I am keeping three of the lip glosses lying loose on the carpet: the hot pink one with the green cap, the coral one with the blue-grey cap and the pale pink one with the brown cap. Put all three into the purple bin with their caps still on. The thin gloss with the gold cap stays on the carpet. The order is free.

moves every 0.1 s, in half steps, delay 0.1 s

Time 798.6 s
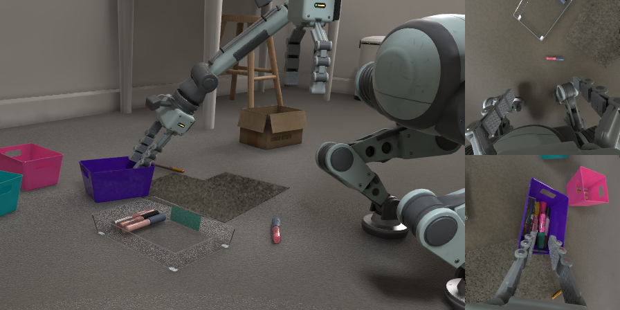C515 R446579524441581506456462581027e545472523 L527526458500600500480500598116e574477388

hold
R500478500
R504454500
R520440494498496499500
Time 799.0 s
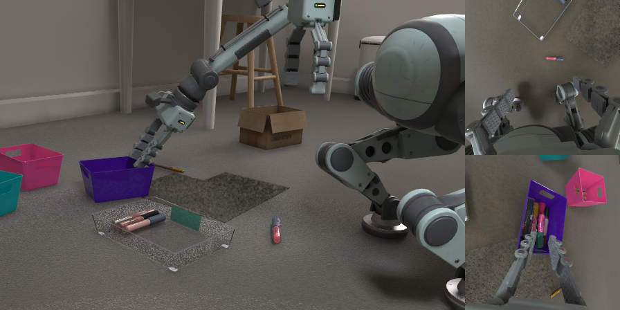C515 R446576525442581506456462581027e547473526 L527526458500600500480500598116e574477388

R537438486496492498500
R557442482494486499503e561490597
R578454474492474498500
R597468468489466495505
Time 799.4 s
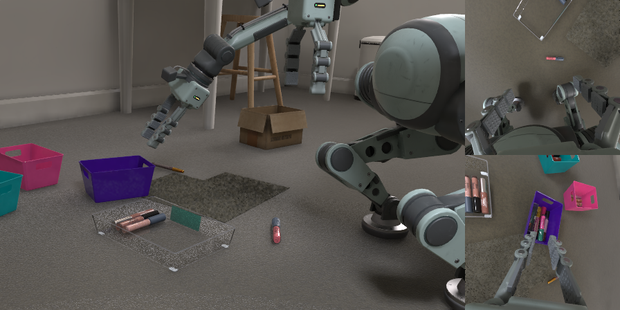C515 R456563522442581499449465578027e560474546 L527526458500600500480500598116e574477388

R602478466487464494500
R600488465487462494500
R597496468488462492500
R594502469486462491505
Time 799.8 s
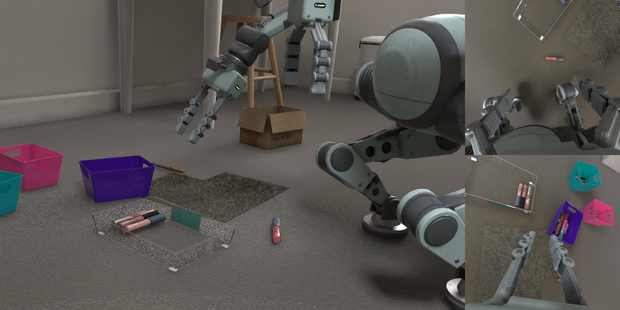C515 R478558514448583477428473564032e571465565 L527526458500600500479500598116e574477388

R594506469487462490500
R592510468489462490500
R592516468489464490500
R591524470492464490505
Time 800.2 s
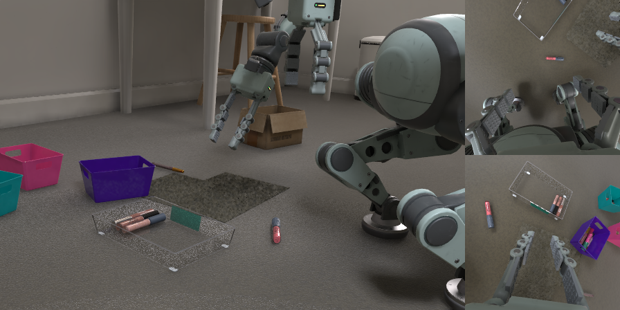C515 R498560507463583458411483543037e570455574 L527526458500600500480500598116e574477388

R591532470492462488500
R587540470492464488500
R578550470493470490500
R562550476494476493500
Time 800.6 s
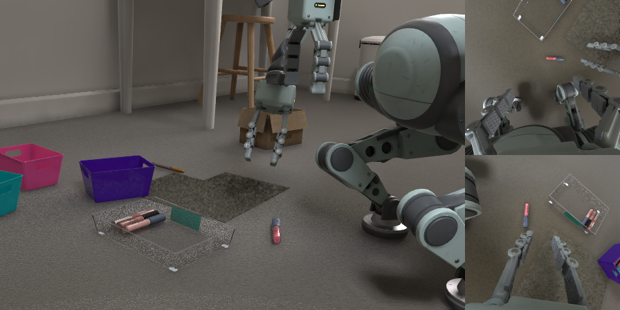C515 R518568501483582446402492519042e569453574 L527526458500600500480500598116e574477388

R540540485498482495500
R521526492499490497500
R508512497
R502504501500498500500
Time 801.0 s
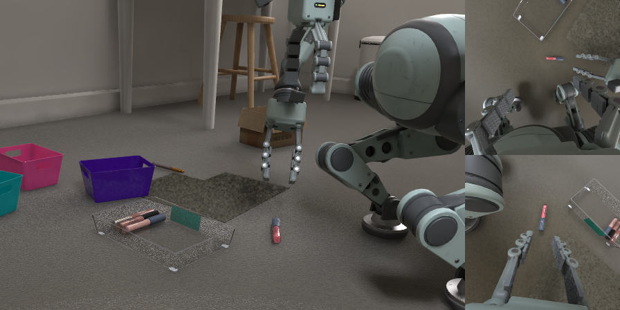C515 R525576498492582443400496508042e572461570 L527526458500600500480500598116e574477388

hold
hold
R498518486502500501494
R497536472502498501500
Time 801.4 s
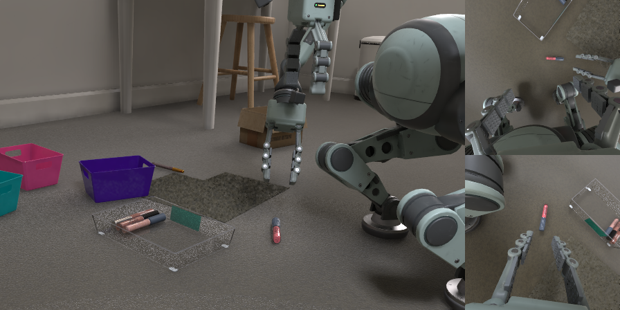C515 R525576498492582443400496508042e572461570 L527526458500600500479500598116e574477388

R496550461
R494556460500498500500
R495554463
R494546471
